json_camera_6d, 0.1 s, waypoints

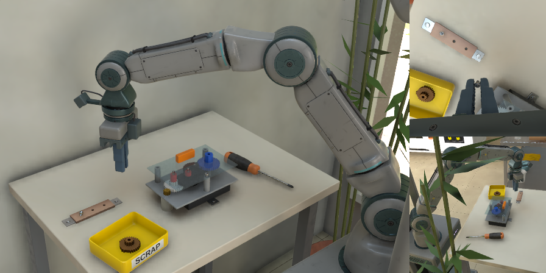R -186 62 1220, -3 87 49, 23 -47 85, 8. Camera 1617, 2 -87 -49
{"arm": {"position": [-0.186, 0.062, 1.220], "rotation": [-0.973, -0.133, 0.190, 0.231, -0.467, 0.854], "gripper": 0.008}}

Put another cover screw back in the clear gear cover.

{"arm": {"position": [-0.134, 0.036, 1.233], "rotation": [-0.996, -0.062, 0.062, 0.084, -0.482, 0.872], "gripper": 0.000}}
